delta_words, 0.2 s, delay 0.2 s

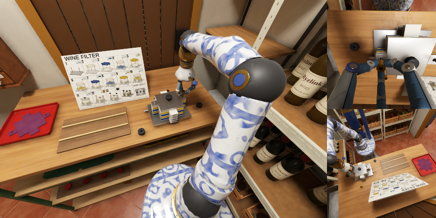R 102 452 533, 1 100 0, -98 1 20, 15, tips 0 -16 145, 13 7 145, -14 7 146. Base. Camera 592, 0 74 67, 100 0 0

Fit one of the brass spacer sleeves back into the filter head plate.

R down 10 close 15t500511494i489491494m513491493 B500500500
